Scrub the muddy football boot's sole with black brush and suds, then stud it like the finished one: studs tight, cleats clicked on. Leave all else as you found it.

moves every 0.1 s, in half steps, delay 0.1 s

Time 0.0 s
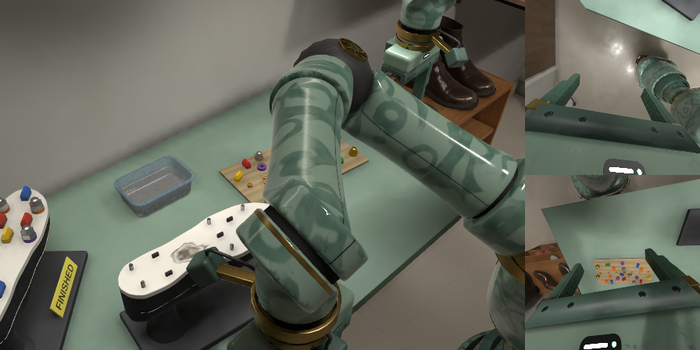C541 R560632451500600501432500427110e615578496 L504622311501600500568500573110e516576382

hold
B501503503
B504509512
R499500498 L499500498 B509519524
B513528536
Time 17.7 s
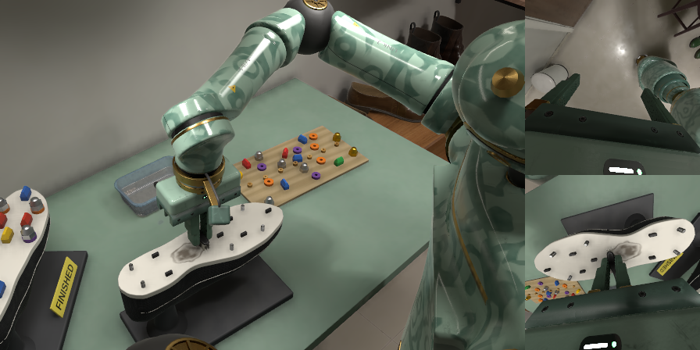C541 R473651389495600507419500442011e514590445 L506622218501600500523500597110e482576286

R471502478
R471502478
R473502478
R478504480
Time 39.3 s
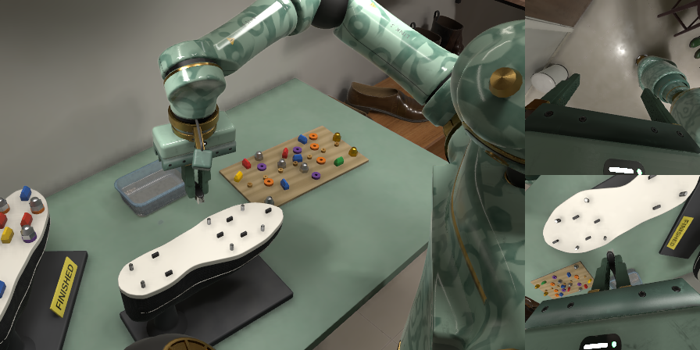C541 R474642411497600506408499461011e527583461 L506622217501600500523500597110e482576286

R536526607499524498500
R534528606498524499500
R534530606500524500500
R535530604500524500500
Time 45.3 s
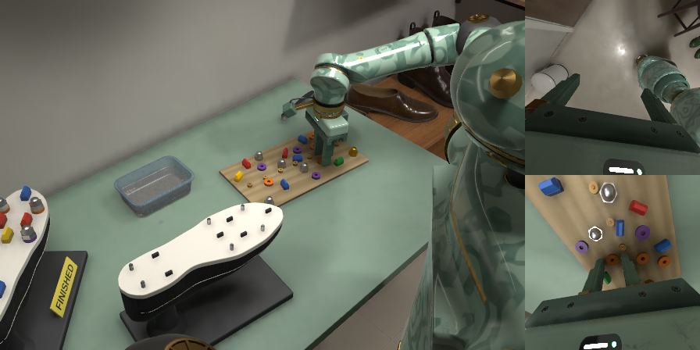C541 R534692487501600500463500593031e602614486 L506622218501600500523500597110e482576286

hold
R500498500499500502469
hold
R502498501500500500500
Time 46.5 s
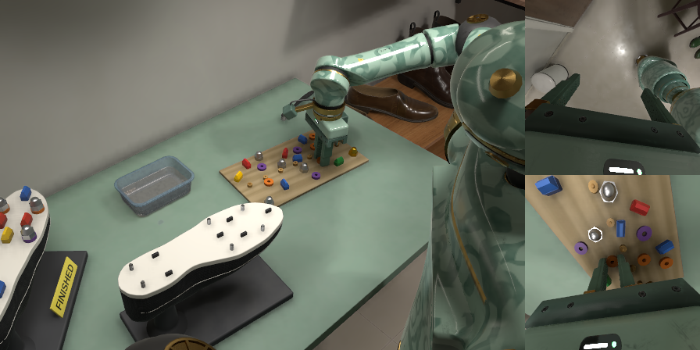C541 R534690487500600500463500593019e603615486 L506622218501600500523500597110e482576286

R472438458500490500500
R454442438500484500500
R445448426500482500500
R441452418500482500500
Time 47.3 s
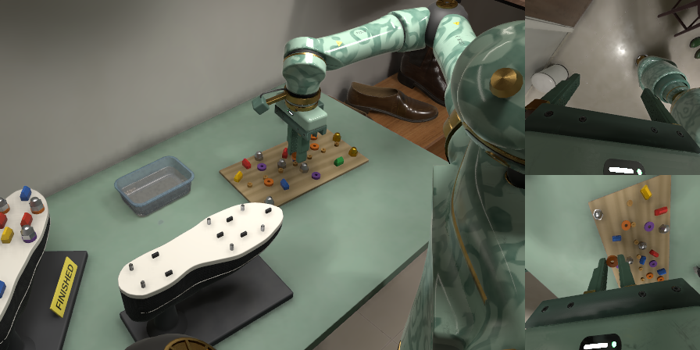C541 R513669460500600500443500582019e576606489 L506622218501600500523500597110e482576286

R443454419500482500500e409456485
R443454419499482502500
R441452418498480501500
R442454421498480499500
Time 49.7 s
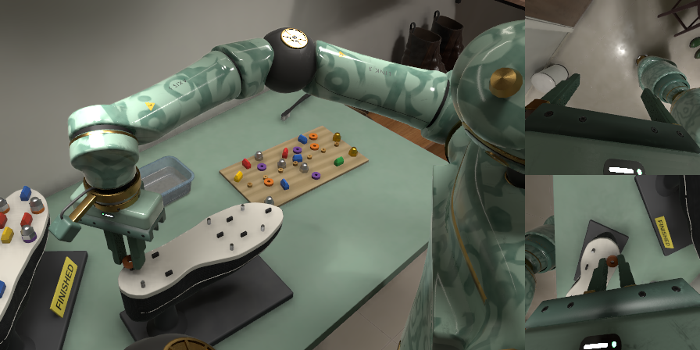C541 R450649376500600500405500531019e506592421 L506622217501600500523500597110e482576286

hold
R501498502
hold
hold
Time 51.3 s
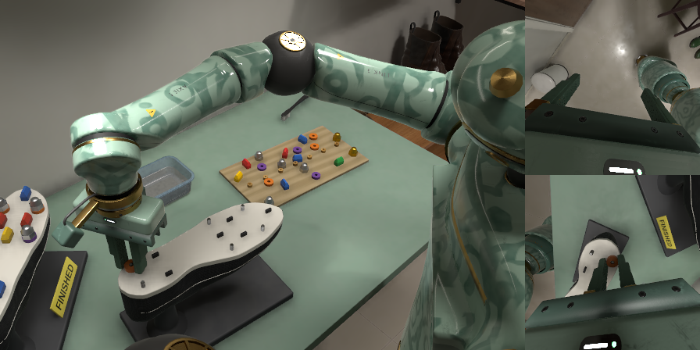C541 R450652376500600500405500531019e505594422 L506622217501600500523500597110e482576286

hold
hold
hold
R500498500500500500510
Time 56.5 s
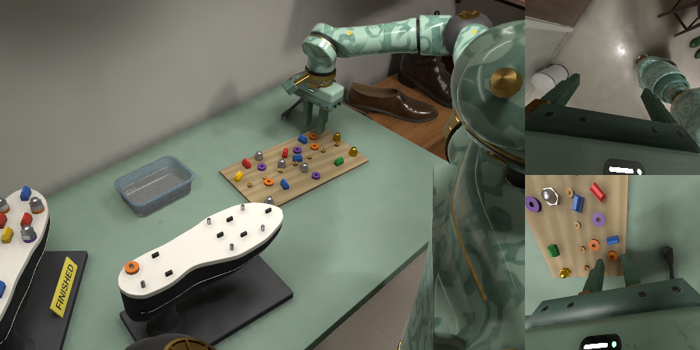C541 R531686510500600500427500568030e597613487 L506622218501600500523500597110e482576286

R502512501
R502522499
R502528499
R502526501
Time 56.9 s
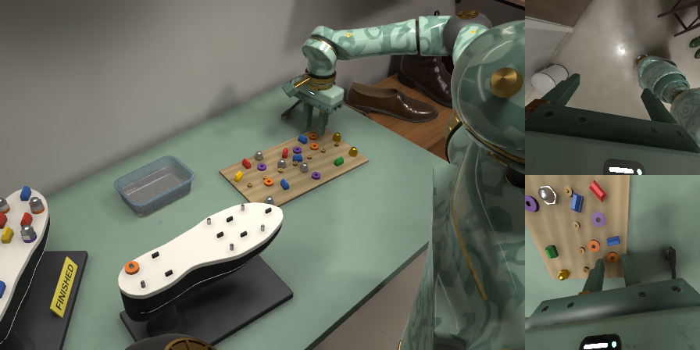C541 R531689510500600500427500568030e596613488 L506622218501600500523500597110e482576286

R500516500
hold
hold
R502500501500500500469
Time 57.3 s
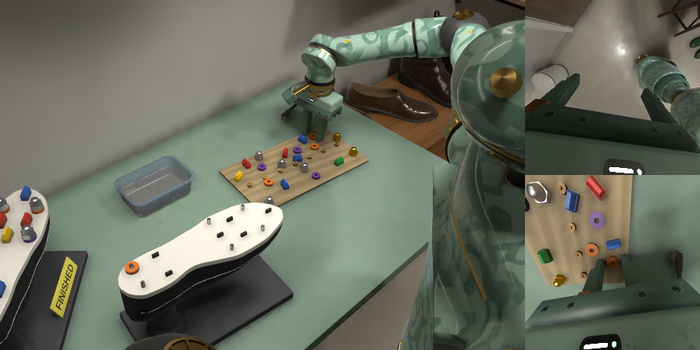C541 R531692510500600500427500568030e595613488 L506622218501600500523500597110e482576286

hold
hold
hold
hold
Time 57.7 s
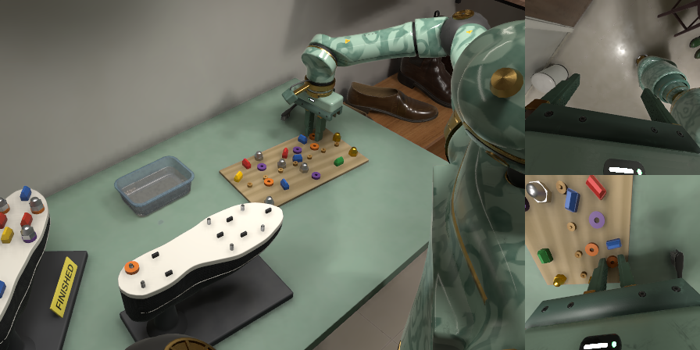C541 R531692510500600500427500568019e595613488 L506622217501600500523500597110e482576286

hold
R500482500
R497462495
R487446472
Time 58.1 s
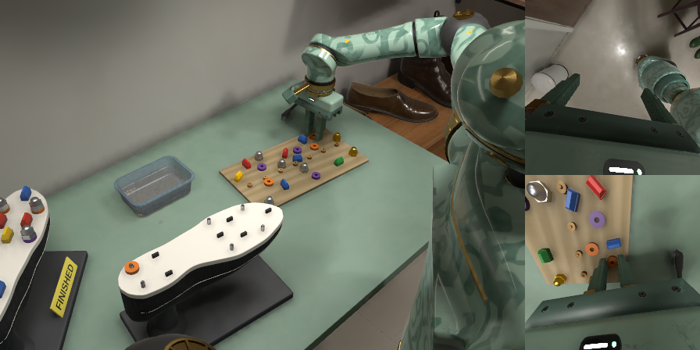C541 R531690510500600500427500568019e596613487 L506622218501600500523500597110e482576286

R473440445
R461444422
R453454409
R451458403
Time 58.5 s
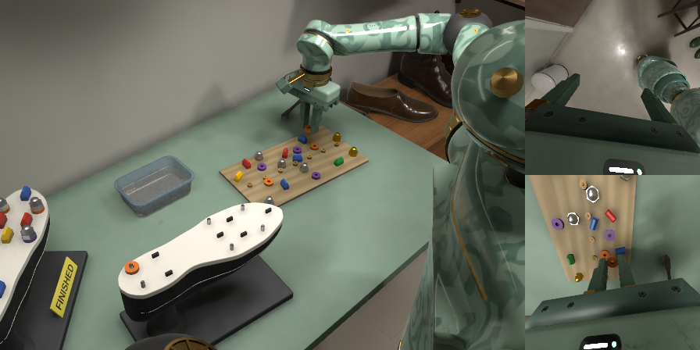C541 R524679497500600501427499568019e594612488 L506622217501600500523500597110e482576286

R451460403
R450458404
R450458404498500499500e435478504
R451458403e428470500
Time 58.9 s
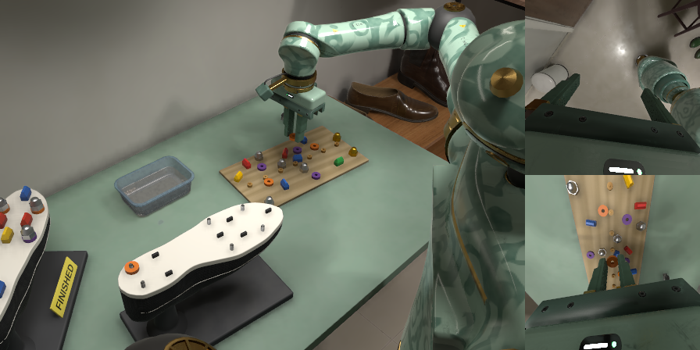C541 R514670477500600501427499568019e583608489 L506622218501600500523500597110e482576286

R451460403
R451460403
R451460403
R451458403
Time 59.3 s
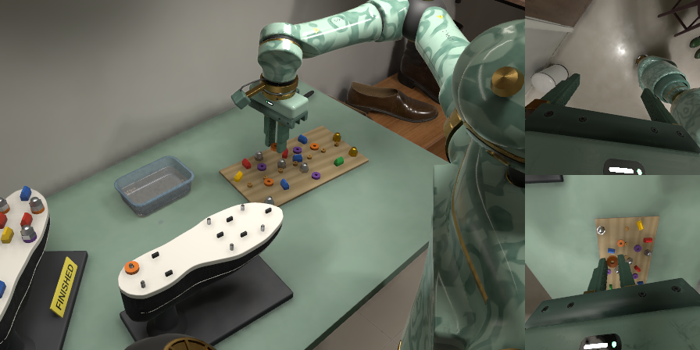C541 R503661457500600501427499568019e565602487 L506622218501600500523500597110e482576286

R452458405
R450458404
R450460404e411466454
R451460403
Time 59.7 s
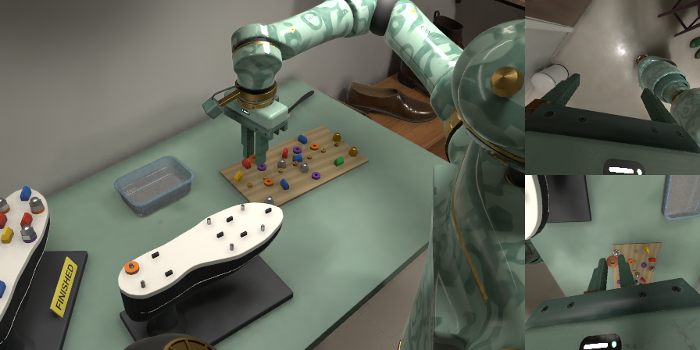C541 R492653437500600501427500568019e546596479 L506622218501600500523500597110e482576286

R450460404
R450468404
R450478400498500499500
R448488398
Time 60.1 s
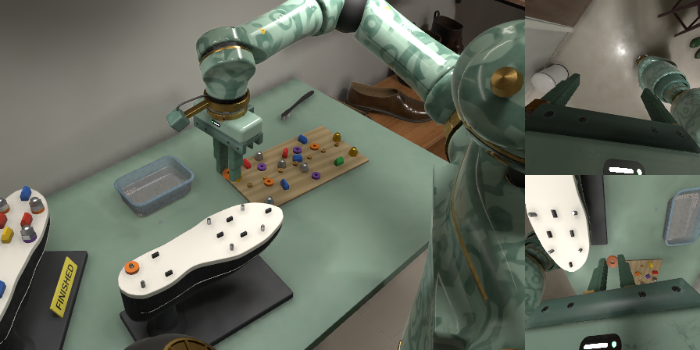C541 R481645416500600501427500569019e529591466 L506622218501600500523500597110e482576286

R448496398
R448498400
R448498400
R446498397
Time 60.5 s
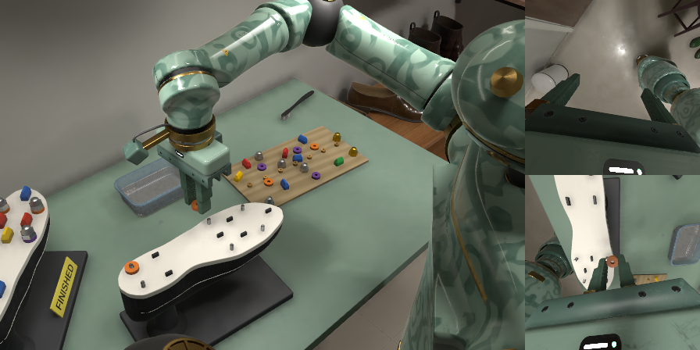C541 R470644395501600500427500569019e514590447 L506622218501600500523500597110e482576286

R448500400
R449504404
R454510414
R468520442
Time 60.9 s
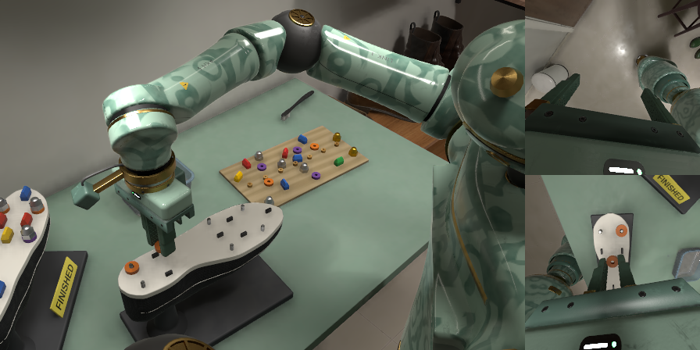C541 R459645374501600500427500569019e506591424 L506622217501600500523500597110e482576286

R482526473
R491520494
hold
hold
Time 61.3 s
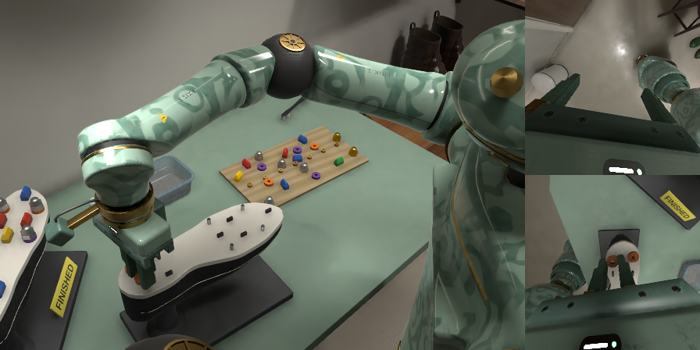C541 R455649368500600500427500569019e505594420 L506622218501600500523500597110e482576286

hold
hold
hold
R503498503
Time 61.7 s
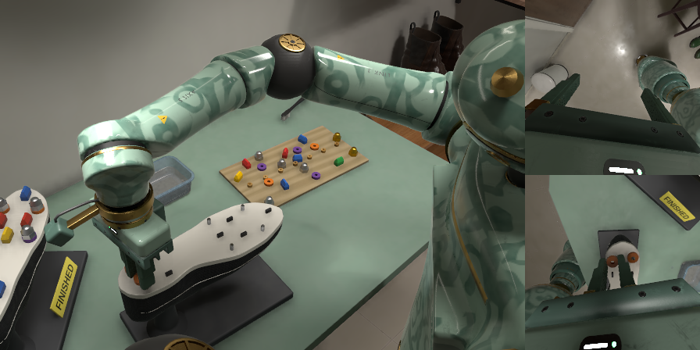C541 R455649368500600500427500568019e505594420 L506622217501600500523500597110e482576286

hold
hold
hold
R500502500
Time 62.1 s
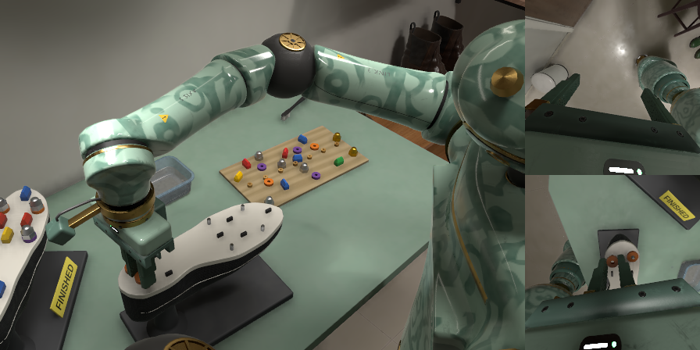C541 R455649368500600500427500569019e505594420 L506622217501600500523500597110e482576286

R499506502
R501508502
R502510501
R502510501
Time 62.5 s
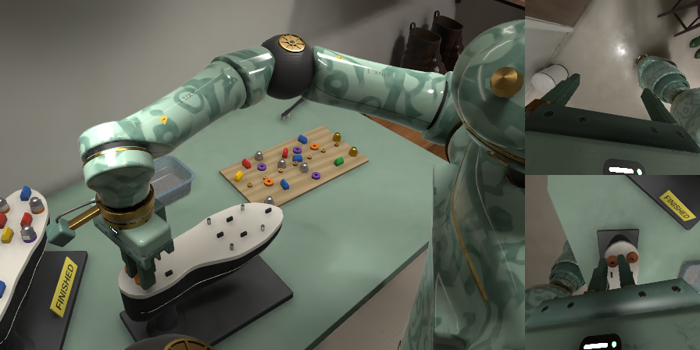C541 R455650369500600500427500569019e505594421 L506622217501600500523500597110e482576286

R502512501
R500500500500500500500
hold
hold
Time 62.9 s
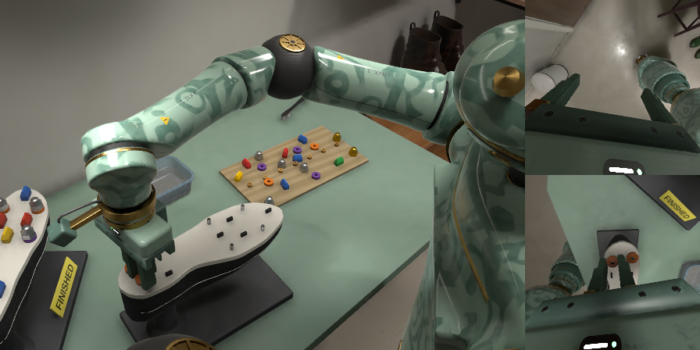C541 R455650369499600500427499569019e505594421 L506622217501600500523500597110e482576286

hold
hold
hold
R502500499
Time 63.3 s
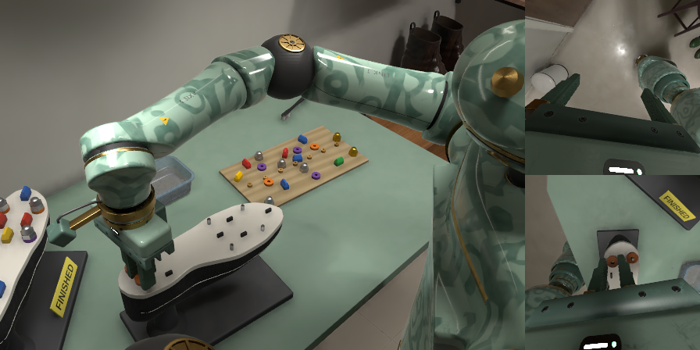C541 R455650369499600500427499569019e505594421 L506622217501600500523500597110e482576286

hold
R503500497
R502502499
R502504501
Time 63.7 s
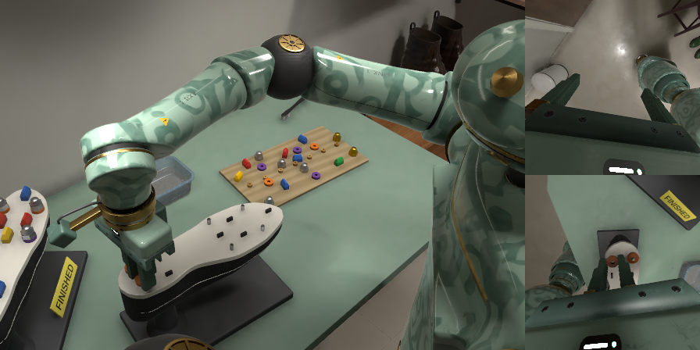C541 R455650368499600500427499569019e505594421 L506622217501600500523500597110e482576286

R500508500501500498500
R500510500
R502508501
R502506501
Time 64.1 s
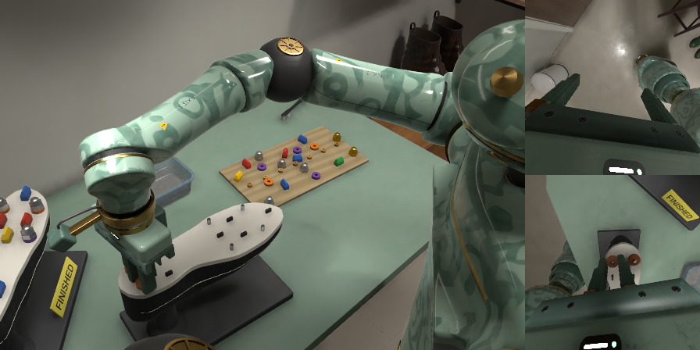C541 R455652368500600500427500568019e505596420 L506622217501600500523500597110e482576286

R502504501
hold
hold
R500500500500500500510
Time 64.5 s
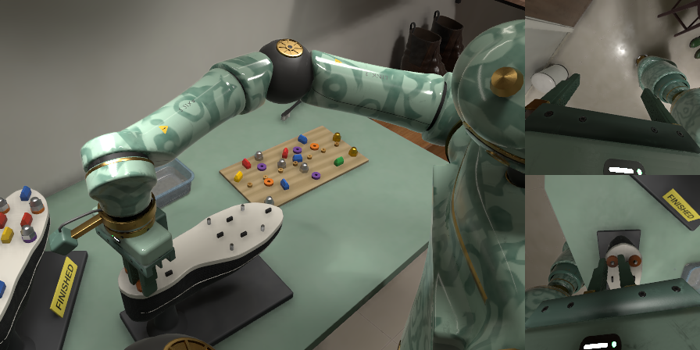C541 R455653368500600500427500568019e505596420 L506622217501600500523500597110e482576286

R500500500500500500507
hold
hold
R502498501
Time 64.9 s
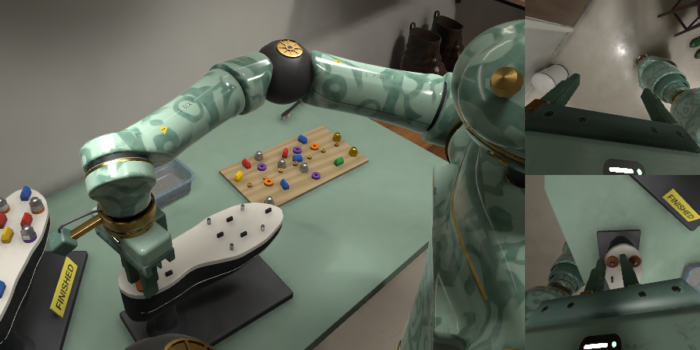C541 R455653368500600500427500568026e505596420 L506622217501600500523500597110e482576286

R502484501
R501468502
R513460522
R526460550500500500504
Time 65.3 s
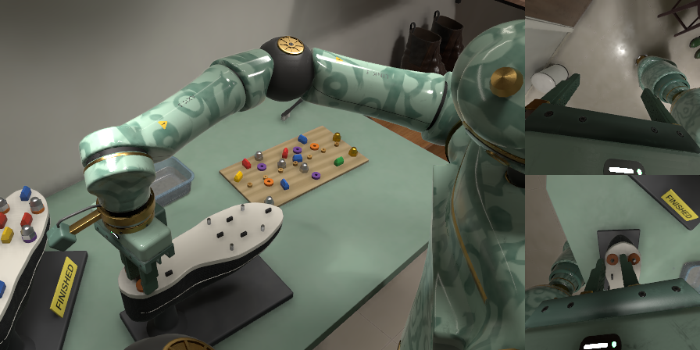C541 R455649369500600500427500568026e505593422 L506622217501600500523500597110e482576286

R539472578
R548486595
R552496602
R552500602
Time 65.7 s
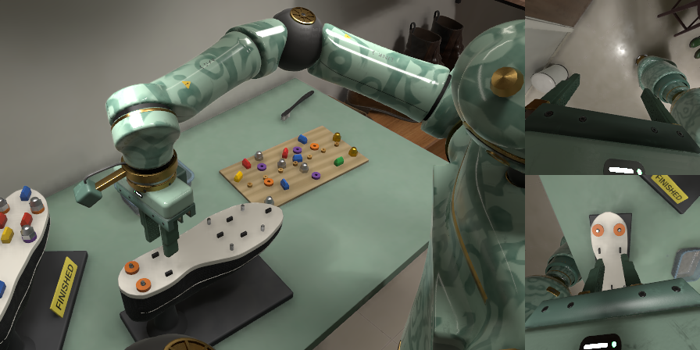C541 R464644385500600500427500569030e512589442 L506622218501600500523500597110e482576286

R554500603
R552500602500500500500
R552502602
R552508602
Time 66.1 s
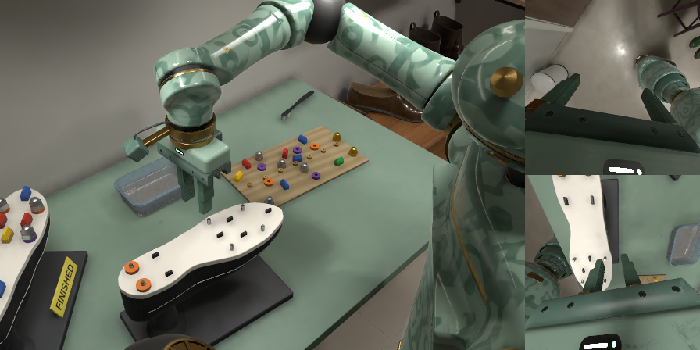C541 R475644406499600500427500569030e526590462 L506622217501600500523500597110e482576286

R550520600
R547532597
R548540595
R548544595
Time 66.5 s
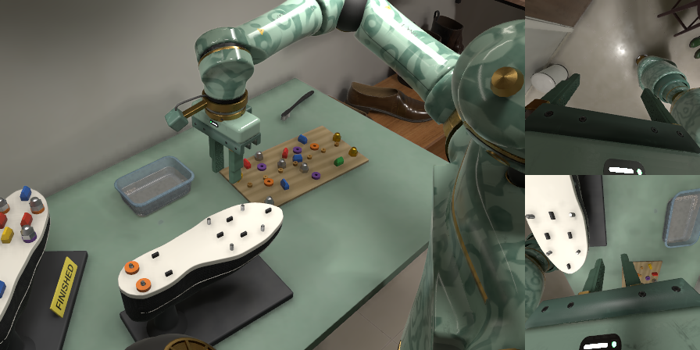C541 R485649427499600499427500568030e542594476 L506622217501600500523500597110e482576286

R548544593
R548542595
R548542595
R546542593
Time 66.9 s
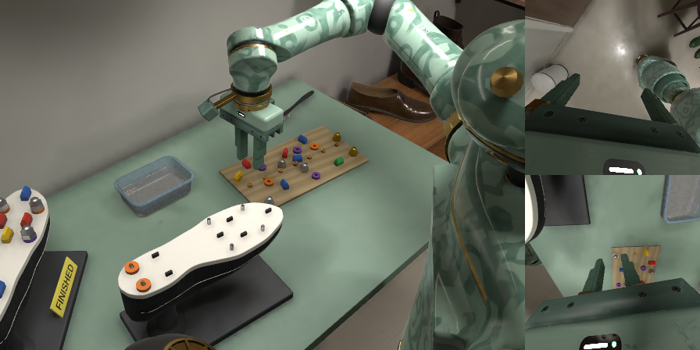C541 R495659447500600499427500568030e559600485 L506622217501600500523500597110e482576286

R546542593
R548542595502500501500
R548542593
R546542593
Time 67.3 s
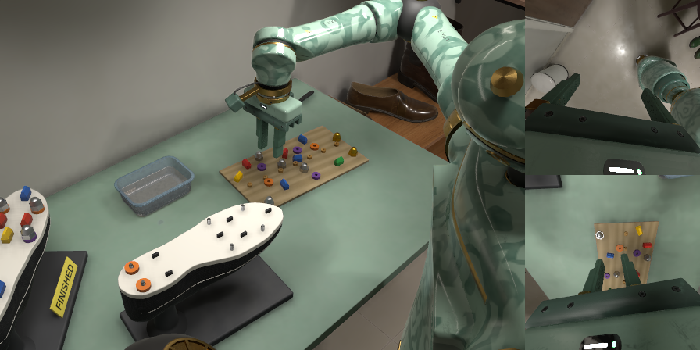C541 R505668467500600499427500568030e576606489 L506622217501600500523500597110e482576286

R546540593
R546542593
R545544588
R540546583
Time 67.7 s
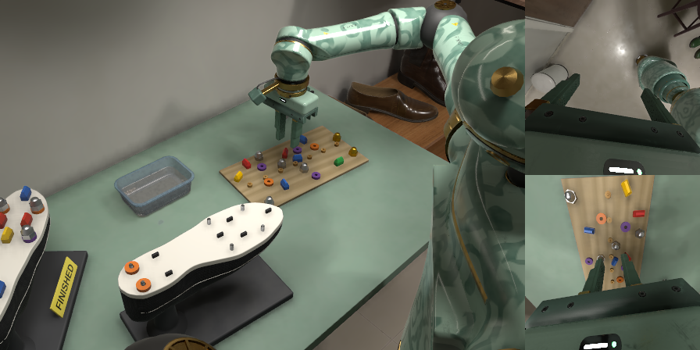C541 R515677486500600499427500568030e587610489 L506622217501600500523500597110e482576286

R527542557
R515538529
R506524510
hold
